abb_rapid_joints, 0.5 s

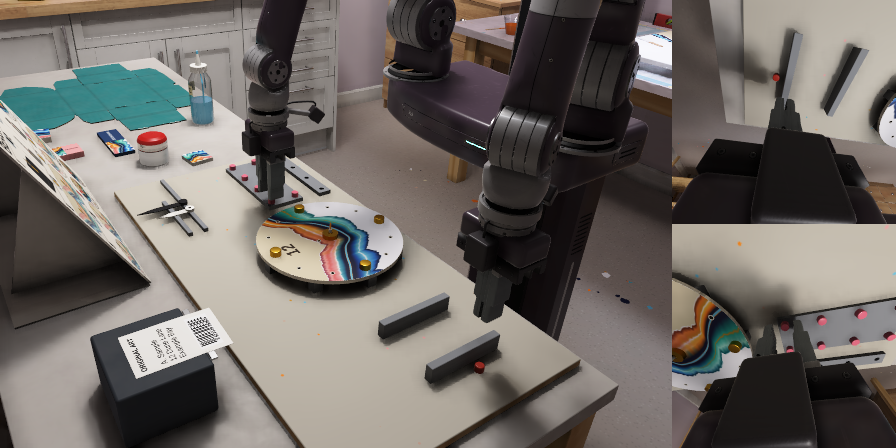R joints -2 21 39 100 1 20 1, 402 -176 52, 1 0 -100, 0 -100 0, 27. L joints 23 18 29 110 0 23 -23, 365 317 94, 1 0 -100, 0 -100 0, 3. Torso joints 715. Base. Camera 862 685 562, -50 -70 -51, -83 56 3
T_ROB_R: MoveAbsJ [-2.0,20.7,39.1,99.5,0.7,20.3,1.4], vmax, fine, tool0;
T_ROB_R: g_MoveTo 27.1;
T_ROB_L: MoveAbsJ [22.9,17.7,28.9,110.1,0.2,22.6,-23.0], vmax, fine, tool0;
T_ROB_L: g_MoveTo 2.6;
Set_torso [714.8];
Set_base [0.0,0.0,0.0];

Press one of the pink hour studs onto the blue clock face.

T_ROB_R: MoveAbsJ [-2.0,22.0,39.9,99.0,0.6,18.6,1.5], vmax, fine, tool0;
T_ROB_L: MoveAbsJ [22.9,17.8,28.9,110.0,0.2,22.6,-23.0], vmax, fine, tool0;
T_ROB_L: g_MoveTo 6.3;
Set_base [0.0,-0.1,0.0];
